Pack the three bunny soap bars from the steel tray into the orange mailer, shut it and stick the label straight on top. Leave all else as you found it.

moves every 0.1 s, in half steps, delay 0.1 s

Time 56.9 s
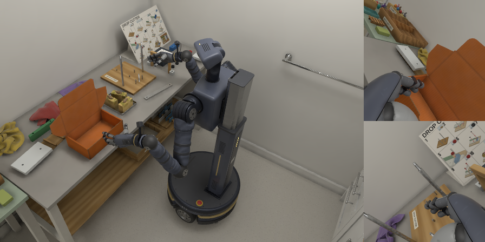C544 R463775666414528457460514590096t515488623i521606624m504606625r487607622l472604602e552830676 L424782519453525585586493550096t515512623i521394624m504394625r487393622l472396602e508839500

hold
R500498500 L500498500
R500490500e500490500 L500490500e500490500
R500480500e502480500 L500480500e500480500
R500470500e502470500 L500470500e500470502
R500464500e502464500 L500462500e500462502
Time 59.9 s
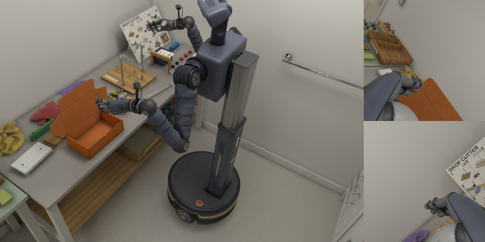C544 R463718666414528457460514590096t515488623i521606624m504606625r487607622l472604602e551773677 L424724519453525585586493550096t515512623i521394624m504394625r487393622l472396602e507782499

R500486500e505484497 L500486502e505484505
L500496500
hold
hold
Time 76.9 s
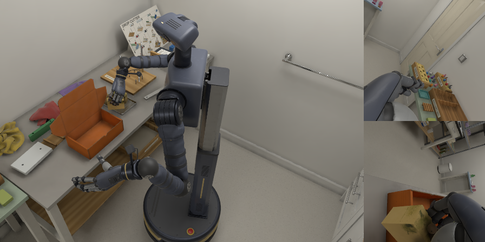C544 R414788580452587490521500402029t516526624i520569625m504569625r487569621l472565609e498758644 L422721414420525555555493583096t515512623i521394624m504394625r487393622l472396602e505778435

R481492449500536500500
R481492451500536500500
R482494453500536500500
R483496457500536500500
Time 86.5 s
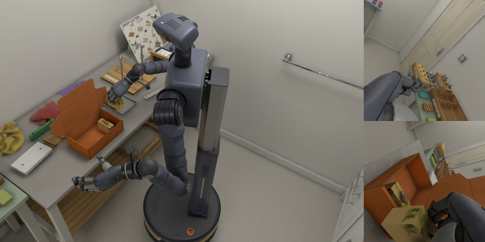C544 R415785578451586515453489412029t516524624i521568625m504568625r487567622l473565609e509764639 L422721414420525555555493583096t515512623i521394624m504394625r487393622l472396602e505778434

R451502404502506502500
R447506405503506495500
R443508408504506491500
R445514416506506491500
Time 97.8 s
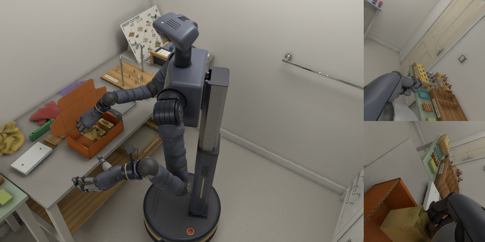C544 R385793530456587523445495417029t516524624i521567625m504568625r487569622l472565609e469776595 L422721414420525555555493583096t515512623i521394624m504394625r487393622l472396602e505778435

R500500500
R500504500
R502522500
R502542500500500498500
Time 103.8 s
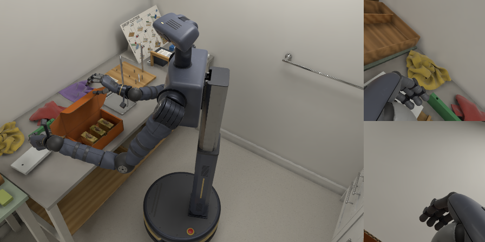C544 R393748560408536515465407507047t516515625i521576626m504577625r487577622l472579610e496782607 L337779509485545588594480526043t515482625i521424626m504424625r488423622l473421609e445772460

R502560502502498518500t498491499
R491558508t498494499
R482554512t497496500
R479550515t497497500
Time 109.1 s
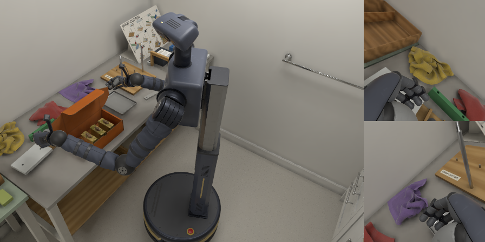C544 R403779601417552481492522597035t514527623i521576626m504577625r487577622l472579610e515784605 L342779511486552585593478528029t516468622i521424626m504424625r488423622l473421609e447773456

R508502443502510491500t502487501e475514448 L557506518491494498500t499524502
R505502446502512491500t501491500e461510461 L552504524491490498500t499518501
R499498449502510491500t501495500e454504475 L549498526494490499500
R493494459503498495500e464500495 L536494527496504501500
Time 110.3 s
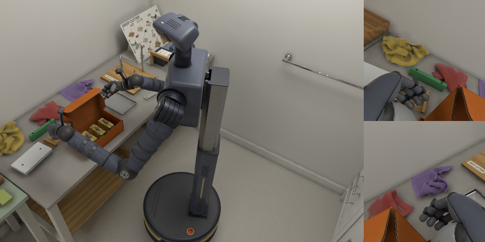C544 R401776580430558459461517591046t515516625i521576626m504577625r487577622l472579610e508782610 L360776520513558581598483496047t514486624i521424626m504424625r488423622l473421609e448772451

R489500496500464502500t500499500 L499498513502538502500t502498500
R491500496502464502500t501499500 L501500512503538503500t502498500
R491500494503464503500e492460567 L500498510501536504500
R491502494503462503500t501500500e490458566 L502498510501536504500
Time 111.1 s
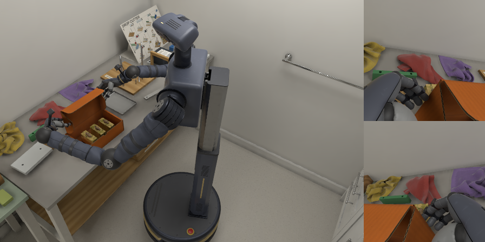C544 R398777577459558430419511557047t514515624i521577626m504577625r487577622l472579610e506767636 L361775524550558564583489446044t516482624i520423626m504424625r488423622l473421609e432760457

R520518477516472519500t501502500 L535508492509528523500
R522524479517478521500t501503500 L538512488511524524500i502502499
R521528483519484522500 L538516486514518526500t500501500
R519536486520492526500 L537520482516510529500i502503499
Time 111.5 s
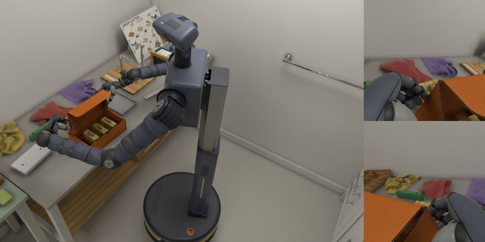C544 R401780573465562430409493540046t515516624i521577626m504577625r487577622l472579610e508764640 L367777522552562559571507430044t516482624i520422626m504424625r488423622l473421609e433762456

R518542488519498531500t501503500 L537524480519504531500i501503500
R512546491519500531500 L537530480519502531500
R507550496519500531500m500499500 L535536480518500529500t499500500
R500552508518500527500t500503500i499498500r500498500l500498500 L524538480518500525500i499505500
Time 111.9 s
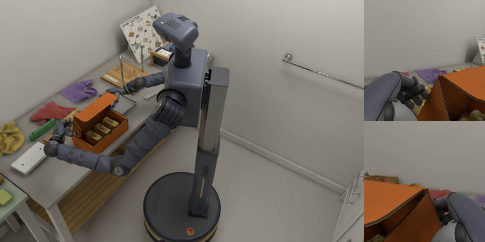C544 R404789571454564438411468533047t516517625i522579626m504577625r487577622l472579610e518770632 L373781518541564566563532430046t516483624i522421625m504424625r488423622l473421609e443770453

R495548515515500523500t500506499i499496499r500496500l500496500 L516534480515502521500i499506500
R494530511t500509498i499494499m500498499r500496500 L509522486507502513500i499508500
R497510505501502504500t500506499i500496499
Rt500503500r500498500l501498500 L503504497500500500500i500508499
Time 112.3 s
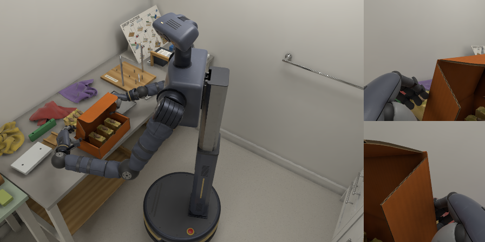C544 R403798573445562444417451528041t515521624i521577625m504576625r487574622l472575610e524775623 L376787515531561572557549434046t515483624i521421626m504424625r488423622l473421609e450774452

Rt499500500 L502502500i500507499
R502498500500500500500t499499500i500498500 Li500507499
Ri500499500
Rt501499500
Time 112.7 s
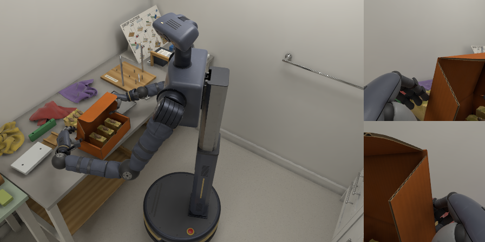C544 R403798574444561444418451529040t514521624i521577625m504575624r487572622l473574610e524775622 L376787515531561573557549434044t515483624i521424626m504424625r488423622l473421609e450774452

Lt500499500
Rm500501501
R500500500i500499500
Li500504499
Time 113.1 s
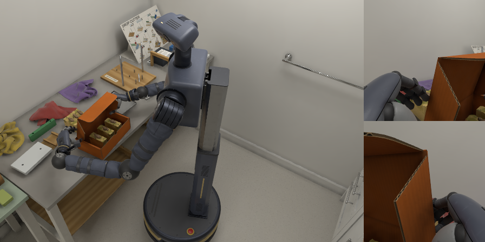C544 R403798573444561444418451529042t515519624i521577625m504575625r487572622l473574610e524775623 L376787515531561573557549434043t515483624i521425625m504424625r488423622l473421609e450774452

R501498506t500500501 L500500498498500498500
R506490519 L493494497494498493500
R511486534499500496500 L487490497493498487500t501500500
R516488548496498493500t500498500r500505500l500505500 L483486497490496482500i499500500
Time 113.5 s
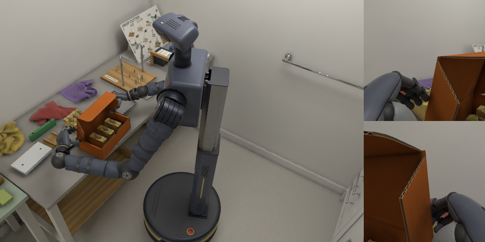C544 R404797575444561444418451529043t515519624i521578625m504576625r487572622l473574610e525774624 L376787514532562571559546433042t515482624i521427625m504424625r488423622l473421609e450774452

R518486555494498489500i500498500 L482482500487496478500i500496501
R511476551490496484500 L484480501487496478500
R502466538487494476500 L486480503487496478500
R497460525484494473500 L488482503487494478500i500499500
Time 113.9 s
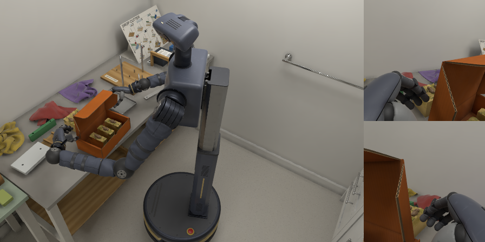C544 R407793586450563440413459529044t515517625i521576625m504576625r487576622l473578610e525763638 L372783514540563567566531432043t515482624i521425625m504424625r488423622l473421609e444770451

R495458513484494473500 L488482503487494478500i500499500
R493458506486494472500 L491482504487494478500
R492458500485494470500 L493482506487496478500
R493460495485494470500 L495482505488496480500
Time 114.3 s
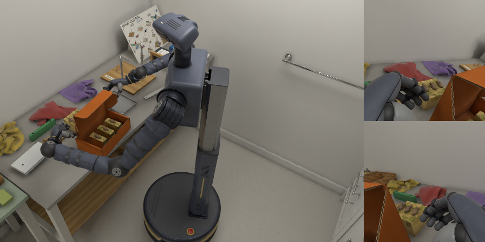C544 R407785589466564431406481529044t515517624i521576625m504576625r487577622l473578610e514744654 L370780514548562562573512432043t515482624i521424625m504424625r488423622l473421609e440766450

R494464493486494474500e453428527 L495484505488496482500
R496468491488494480500 L497486505490496484500
R498476490491496486500 L497490503494498489500
hold
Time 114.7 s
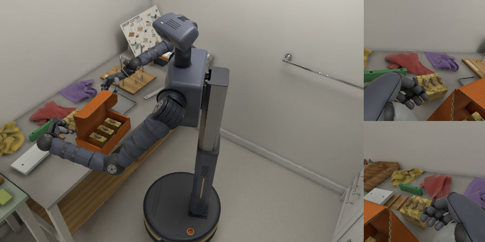C544 R406777587481561423403502526044t515517624i521576625m504576625r487577622l473578610e505729660 L369776516554560558575496434044t515482624i521424625m504424625r488423622l473421609e436763451

hold
R500498498500500498500 L500500500500500500500
hold
hold
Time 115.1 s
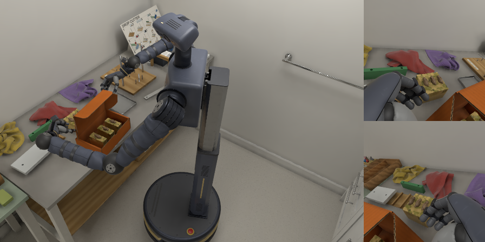C544 R406775586484560422403506525044t515517624i521576625m504576625r487577622l473578610e503728661 L369776516555560558575494434043t515482624i521424625m504424625r488423622l473421609e435762451

R500494490500498500500 L511492504500498498500
R499488478498496498500 L522484509497496497500
R502490473 L527488511t500501500
R506496470500500500500 L527496513500500500500
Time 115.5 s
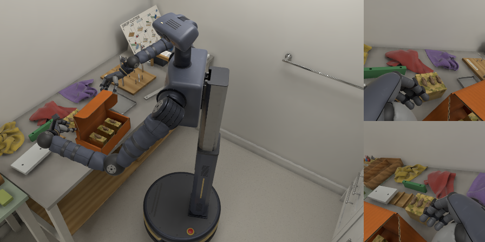C544 R406774584485560421403508524044t514517624i521576625m504576625r487577622l473578610e502729660 L371774517555560558576492435043t515482624i521424625m504424625r488423622l473421609e436763450

R506500470502502502500t501500500 L528500516502500502500
R503502469501500504500 L527502519503500503500
R504504472504500507500 L526504515504500507500
R507504476504500511500t502500500 L525504511506500511500
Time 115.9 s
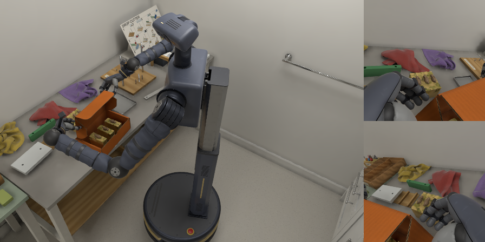C544 R406774578485560422403506524044t514517624i521576625m504576625r487577622l473578610e501734659 L377774520554560559576494436043t514482624i521424625m504424625r488423622l473421609e440766449

R516508480505500515500 L525508501507500513500t502501501
R521510485507500515500 L525510493507500513500
R517508492 L517508492504500509500
Lt503500500
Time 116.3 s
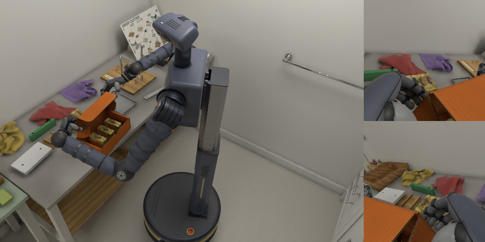C544 R409775574479562424403496524044t515518624i521576625m504576625r487577622l473578610e504739656 L382775520549562561576503435045t514483625i521424625m504424625r488423622l473421609e447770447

hold
hold
R509508496504500509500 L509508496504500507500t502499500
R518516490508500517500t501500500 L519514492510500516500
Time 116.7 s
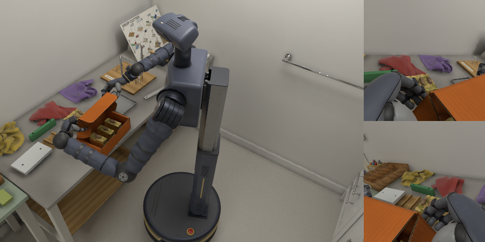C544 R410776574478562425403495524044t515517624i521576625m504577626r487577622l473578610e505740656 L382776520548562562576505435046t515484625i521424626m504423625r488423622l473421609e448771447

R522520489509500521500m500499499 L525520491510498520500
R520522490510500520500 L523522491510498520500t501498500
R516526490510500520500 L519526492510500520500m500501500
R513526493508500519500 L513526495508500519500
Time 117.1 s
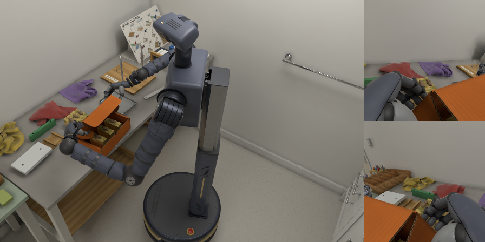C544 R413780572470564429405480522045t516517624i521576625m504577625r487577622l473578610e512747653 L386780518539564567575520437046t516484625i521423626m504423625r488423622l473421609e457775445

R509518496504502511500 L508516498504500511500t500498500
Rt500501500m500498500 L504506499m500502500
Lt500497500
hold
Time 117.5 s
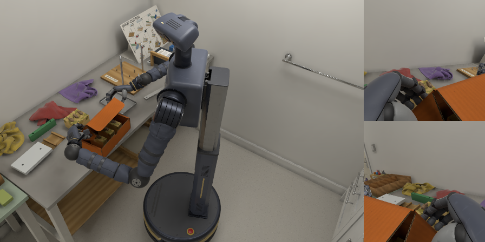C544 R415783571464563432407470522045t515517624i521577625m504577625r487577622l473578610e518753648 L388783517533564569572529438046t516484625i521423626m504423625r488423622l473421609e461778445

R500504500502500502500m500498500 L500504502500500502500
R505516497506500511500 L507514496506500511500t500497499
R509530496510500520500t500502500 L515524493510500520500m499502500
R508538498511500522500 L516528490511500522500
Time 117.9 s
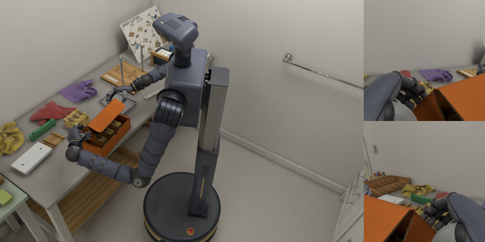C544 R415785571460564434409465521045t515517624i521577625m504577625r487577622l473578610e519755647 L388785516530564571571535439044t515482624i521423626m504423626r488423622l473421609e463778445

R501540504509500521500m500498500 L514526489510500520500
R490540508505500515500m500497501 L507520492507500513500m500503499
R482538512504500507500t500501500 L501512494504500507500t501499500
R477534515501500504500 Lm500504499
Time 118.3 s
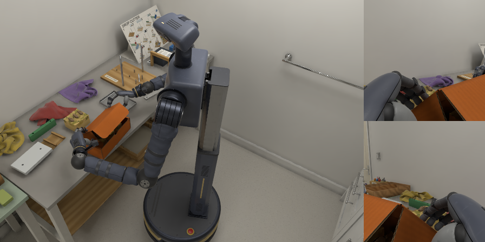C544 R415793572452562437414452518044t515518624i521576625m504577626r487577622l473578610e527764636 L391789515522562575565548441044t515482624i521423626m504423626r488423622l473421609e470781447

R475530516 L499502496
R484520512m500496499 L500502498500498500500
L500502498
Rt496499500m499497499 L500502500500500500500
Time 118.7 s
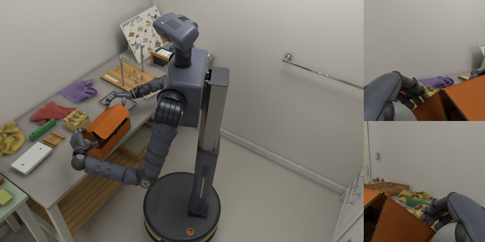C544 R411797574452561437415451518043t518519624i521576625m505577626r487577622l473578610e525767634 L390789514521562576565549442043t515482624i521423626m504423625r488423622l473421609e470781447

Rt495499500
Rt494498500m499496498 L496498499t501505501i500496500m500499499r500496500l500496500
L477482489500498500500t502514501i500488500m500490500r500488500l500491500
Rt493498500 L463460479500496502500t502516500m501487499
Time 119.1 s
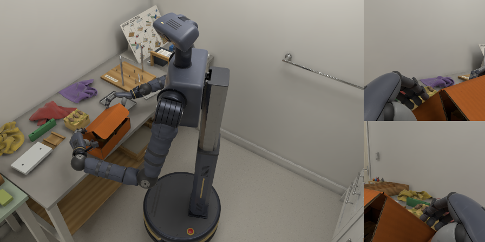C544 R411797574452561437415451518043t518519624i521576625m504577625r487577622l473578610e525766634 L390789513521562575565549441047t515484624i521421626m504423625r488421622l472419609e470781447

L491436477503488503500m500490500
Rt492497500 L537422484504482507500t499503500l501499500
R500506502 L574424501503480512500t499499500m500500501
Rt492497500 L587436524501480514500
